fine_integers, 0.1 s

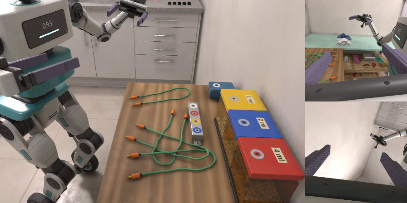R 402 -227 335, 20 98 -7, -97 19 -18, 128. L 312 279 306, 19 -98 -7, -95 -20 24, 128. Base. Camera 852 -638 603, -32 75 -58, 92 40 1
40192,-22657,33502,-12013,12306,8956,12800,31244,27934,30603,14962,-9506,11369,12800,0,0,0

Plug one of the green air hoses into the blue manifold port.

40192,-22657,33502,-12013,12306,8956,12800,31244,27934,30603,14962,-9506,11369,12800,0,0,0
